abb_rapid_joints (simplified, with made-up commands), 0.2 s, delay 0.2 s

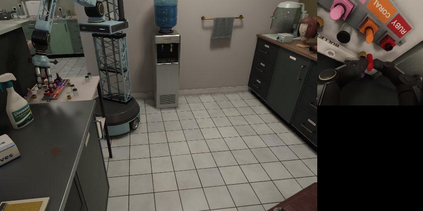R joints -13 58 3 79 -24 28 -34, 910 188 956, 31 -6 -95, 37 93 6, 5, tips 0 -16 174, 30 108 170, 0 13 177, -30 102 172. Torso joints 660. Base. Camera 1719 1396 1486, -78 -37 -50, -41 91 -2
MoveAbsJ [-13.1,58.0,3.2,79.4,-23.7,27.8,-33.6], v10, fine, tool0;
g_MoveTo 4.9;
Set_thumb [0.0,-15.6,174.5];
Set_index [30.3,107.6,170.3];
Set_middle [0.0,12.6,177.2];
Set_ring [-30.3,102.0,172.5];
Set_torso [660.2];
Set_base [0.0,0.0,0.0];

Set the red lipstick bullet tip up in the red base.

MoveAbsJ [-16.9,59.9,2.2,75.6,-23.5,29.6,-30.8], v80, fine, tool0;
g_MoveTo 0.0;
Set_thumb [0.0,11.2,160.5];
Set_index [30.3,101.2,173.0];
Set_middle [0.0,-28.4,151.2];
Set_ring [-30.3,95.0,176.5];
